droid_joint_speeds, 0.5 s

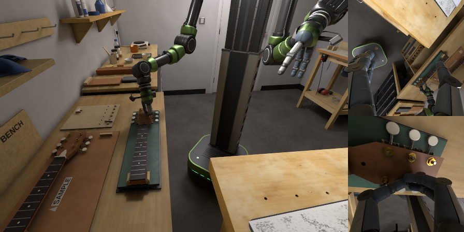R joints 6 18 67 29 -74 110, 589 -243 52, -9 -13 -99, -52 -84 15, 0, tips 0 -8 129, 12 4 128, -12 12 132. L joints 32 -4 141 40 -92 148, 441 324 348, 27 -10 -96, 91 -31 29, 126, tips 0 75 145, 12 -74 147, -12 -74 147. Torso joints 831. Base. Camera 1137 335 557, -67 -49 -56, -58 81 -2

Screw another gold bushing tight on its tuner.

[-0.04, -0.06, 0.08, -0.33, 0.28, 0.85, 1.00, 0.000, -0.013, 0.006, 0.000, 0.000, 0.000, 0.000, 0.019, 0.010, 0.00, 0.00, 0.00, 0.00, 0.00, 0.00, 0.00, 0.000, 0.000, 0.000, 0.000, 0.000, 0.000, 0.000, 0.000, 0.000, 0.000, 0.000, 0.000, 0.000]
